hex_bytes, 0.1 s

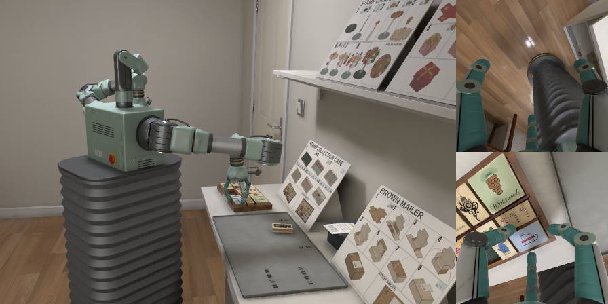R 61 636 1672, 9 100 -1, -69 5 -73, 62, tips 0 -39 146, 34 19 147, -34 19 147. L -420 394 1955, 0 100 0, 100 0 9, 142, tips 0 82 147, 71 -41 147, -71 -41 147. Base. Camera 1507, 0 25 97, 100 -2 0

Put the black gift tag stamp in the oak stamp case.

8858197BD7F97F47F28F4800800800800800800800800800800800800800800800000800800800800800800800800800800800800
